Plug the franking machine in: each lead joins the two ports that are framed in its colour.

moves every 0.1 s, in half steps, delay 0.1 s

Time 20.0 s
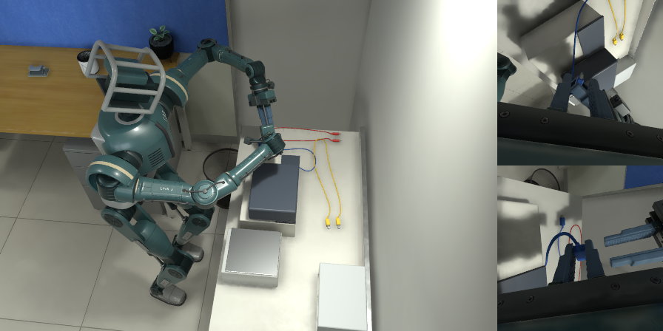C552 R504862571487566574483425563016e452837486 L507857580520576439569444453026e448834668

L502528514502468514500
L502528514502466514500
L501526512502466514500
L499528513502466514500
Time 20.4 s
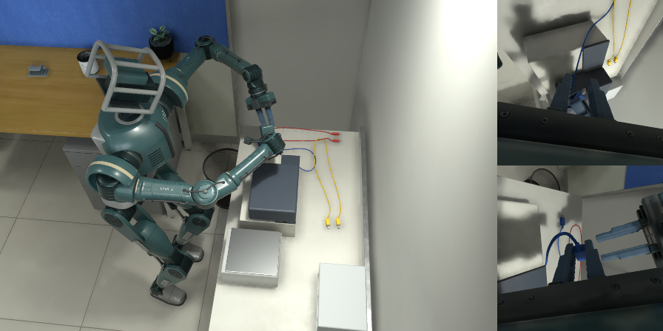C552 R504862571487566574483425563016e452837486 L507863583527580446584453472026e445831670

L502528514504466513500
L502526514504466513500
L499528513502466514500
L499528513502466514500
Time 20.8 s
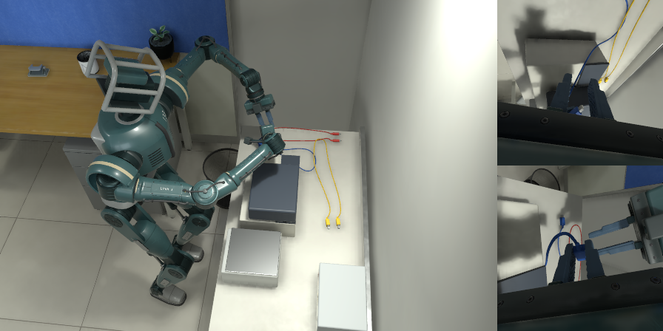C552 R504862571487566574483425563016e452837486 L508869586531584455592462494026e445832670

L500528515502466514500
L500528515502466514500
L499528513502466514500
L498528513502468514500
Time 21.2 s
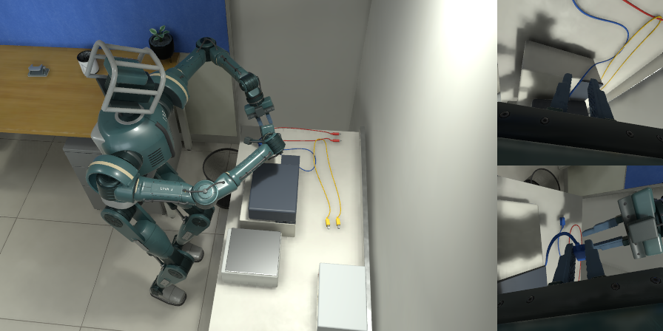C552 R504862571487566574483425563016e452837486 L508875589533588465594472519026e446833670

L498526513501466512500
L498526513501466512500
L498528515502466514500
L500528515502466514500
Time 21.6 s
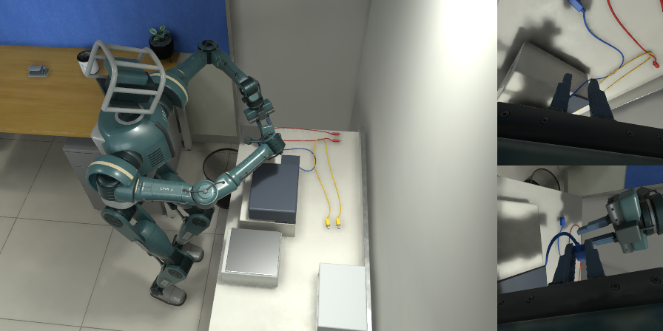C552 R504862571487566574483425563016e452837486 L507882593531592475587482545026e448837668

L498528513502466514500
L498528513504466513500
L498528513504468513500
L498526513502468514500
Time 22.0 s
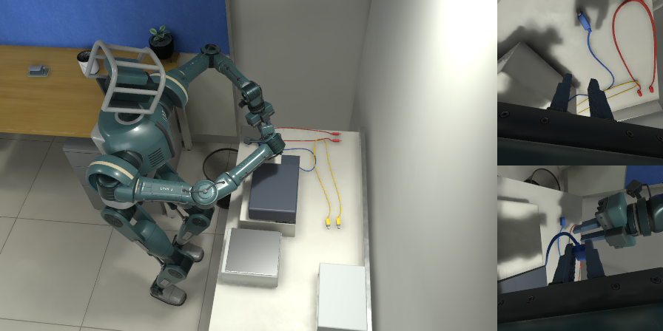C552 R504862571487566574483425563016e452837486 L507888595527595484576489564026e449840667

L496526514502466514500
L496526514502466514500
L496526514502466514500
L496528514502466514500
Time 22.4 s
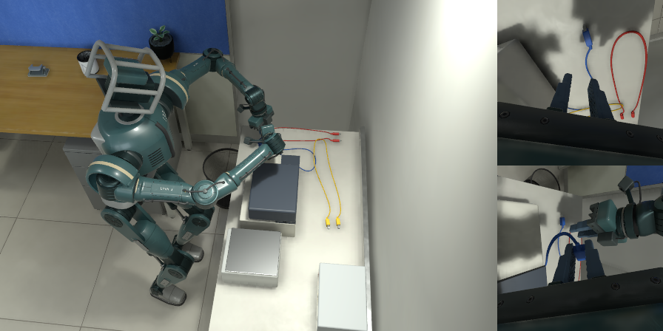C552 R504862571487566574483425563016e452837486 L506893598520598491558496581026e451843664

L495528512502466514500
L495526512502466514500
L496524514504466513500
L495526512504468513500
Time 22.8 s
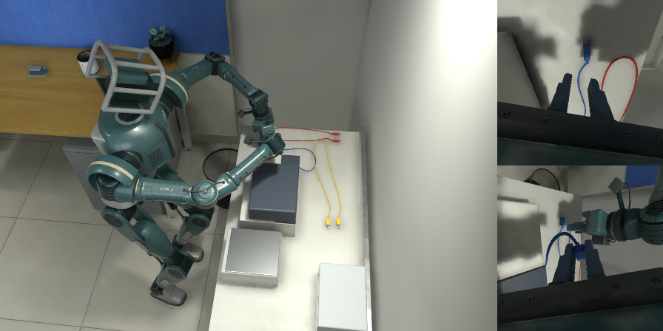C552 R504862571487566574483425563016e452837486 L505899601511599496535499594026e453847662

L495526512501468512500
L494522510501470512500
L496518509501476510500e503502497
L498512507502484506500
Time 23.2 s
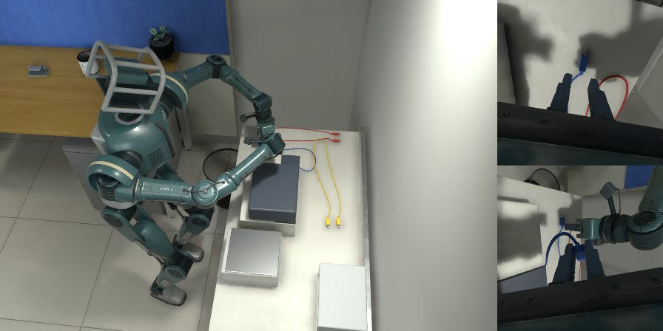C552 R504862571487566574483425563016e452837486 L504904604502600500513500599026e454850661

L499506504501490504500
hold
L500500500
hold
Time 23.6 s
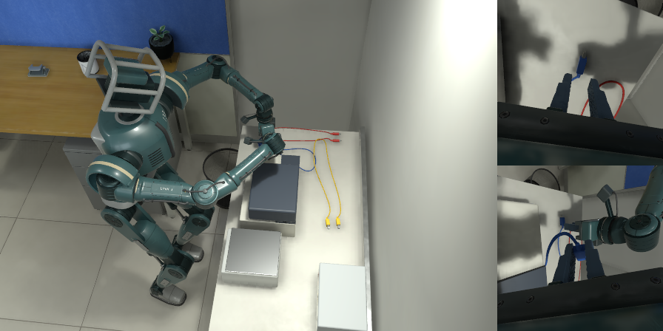C552 R504862571487566574483425563016e452837486 L504906604499600500506500600026e454850660

hold
L482510501500502500500
L465522502
L464530504499502498500
L471534502499504498500
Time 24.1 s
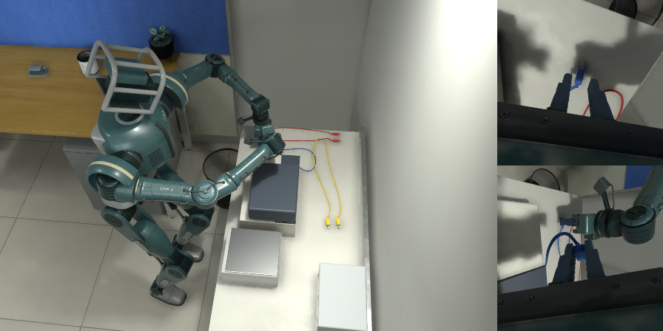C552 R504862571487566574483425563016e452837486 L499909605500600500507500600026e452849662

L484534501
L494528500
L500514500
L502504499
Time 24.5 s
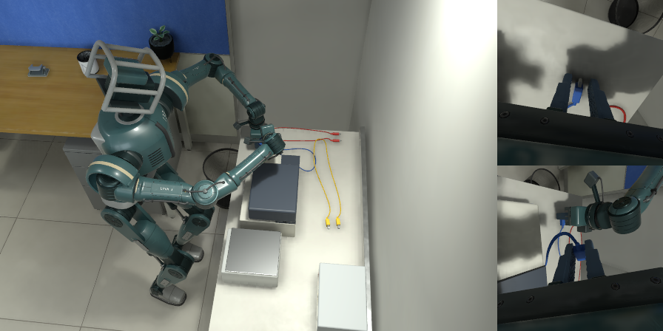C552 R504862571487566574483425563016e452837486 L496915605500600500509500600026e450850663

hold
hold
L500500500500500500474
hold
hold
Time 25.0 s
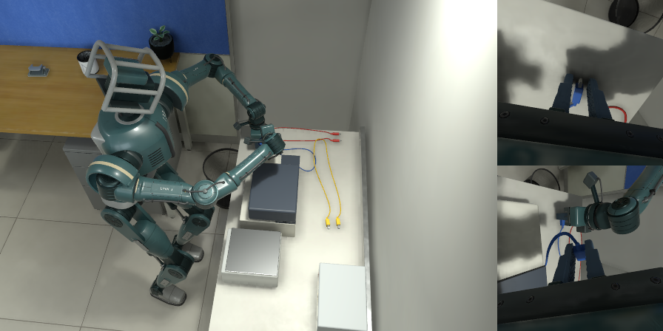C552 R504862571487566574483425563016e452837486 L496916605500600500509500600018e450850663

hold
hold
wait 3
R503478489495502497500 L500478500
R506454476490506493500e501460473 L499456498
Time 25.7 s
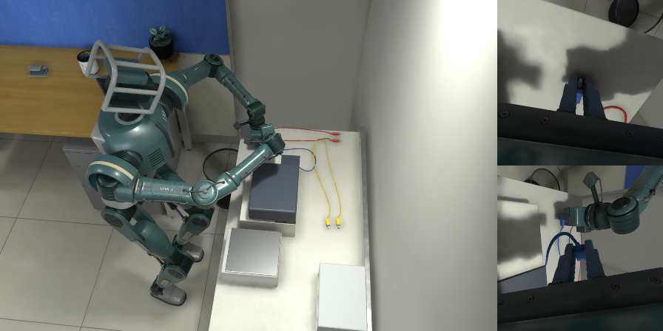C552 R504862571487566574483425563016e452837486 L496916605500600500509500600011e450850663

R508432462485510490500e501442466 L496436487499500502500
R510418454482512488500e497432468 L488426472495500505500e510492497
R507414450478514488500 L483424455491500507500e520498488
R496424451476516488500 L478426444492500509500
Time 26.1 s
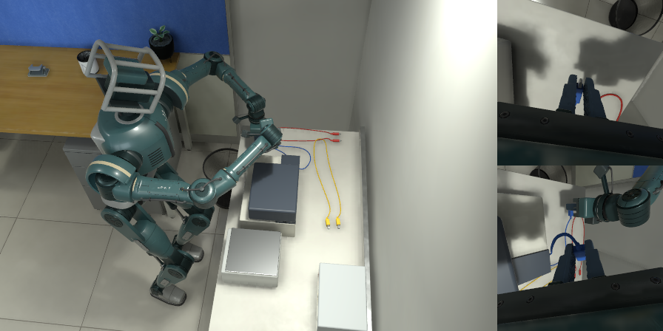C552 R506848564497574568483433572016e452825479 L495903602499600498509502600012e451847663

R481454462475516486500 L475426441490502509500
R461492472475516486500 L475428441490502509500
R442530485475516486500 L476436446492502509500
R430556495475516486500 L479446454492502509500e531500470
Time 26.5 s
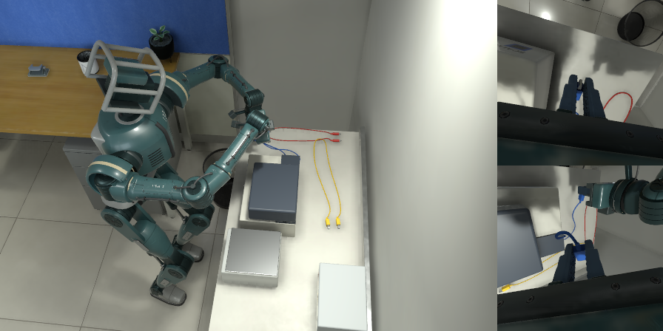C552 R501838555512584552486449585016e449813471 L490886589493599491509509599011e458849658

R428570502478514488500 L484460467493500506500e522488483
R428576504478512490500 L488474480497500503500e514486492
R434580500478514490500 L495488489
R440584494478514490500
